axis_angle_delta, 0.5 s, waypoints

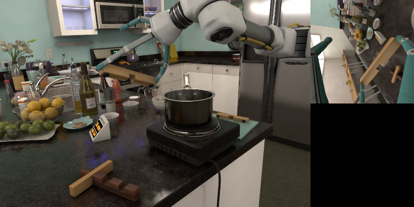R 689 46 317, 84 25 -47, -53 25 -81, 175, tips 0 -108 192, 100 57 189, -99 56 190. Base. Camera 100 392 371, 76 -58 -28, -62 -79 -5

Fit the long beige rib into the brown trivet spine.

position: -3.2 10.7 -4.6; rotation: -0.40 -0.87 0.30 18.8; thumb: 0.0 -0.1 0.1; index: -5.5 -0.7 1.4; middle: 5.3 -0.6 1.3
base: 0.0 0.0 0.0
